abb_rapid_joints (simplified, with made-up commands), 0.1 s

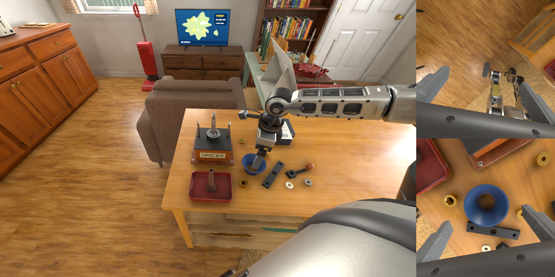R joints 66 80 -86 115 -102 71 -10, 358 -357 111, 3 4 -100, 72 -69 0, 110. L joints -26 136 38 95 131 -90 30, 417 288 426, 0 0 -100, 0 -100 0, 110. Torso joints 456. Base. Head -27 46. Camera 112 -36 551, 62 -31 -72, -45 -89 0
T_ROB_R: MoveAbsJ [66.2,79.8,-86.1,114.5,-101.8,71.3,-10.0], v10, fine, tool0;
T_ROB_R: g_MoveTo 110.0;
T_ROB_L: MoveAbsJ [-25.7,135.8,38.4,94.9,130.6,-89.7,30.3], v10, fine, tool0;
T_ROB_L: g_MoveTo 110.0;
Set_torso [456.5];
Set_base [0.0,0.0,0.0];
Set_head [-26.6,45.7];

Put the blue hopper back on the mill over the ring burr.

T_ROB_R: MoveAbsJ [63.8,76.5,-87.8,111.6,-104.9,70.6,-14.2], v200, fine, tool0;
Set_base [-0.2,0.0,0.0];
